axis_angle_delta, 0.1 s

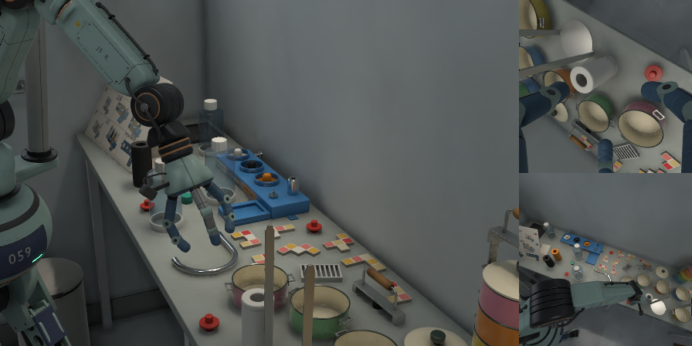R 595 3 216, 47 -6 -88, -68 61 -40, 83, tips 0 -50 147, 43 25 147, -43 25 147. Base. Camera 1211 -836 777, -48 79 -39, 85 52 1

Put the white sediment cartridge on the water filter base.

position: 2.8 -0.6 -1.1; rotation: 0.49 0.07 -0.87 9.2; gripper: 8.4; thumb: 0.0 0.0 0.0; index: 0.0 0.0 0.0; middle: 0.0 0.0 0.0
